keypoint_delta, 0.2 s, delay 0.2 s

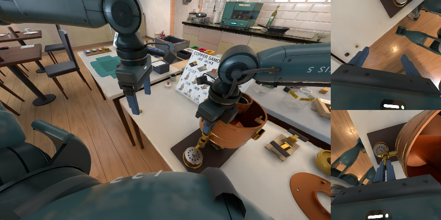R 140 298 215, 0 100 0, 81 0 59, 6. L -74 224 272, 0 100 0, -23 0 -97, 90. Base. Head 22 45. Camera 506, 0 70 71, 100 0 0

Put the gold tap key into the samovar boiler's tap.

R502504500504500503495499497 L500500500
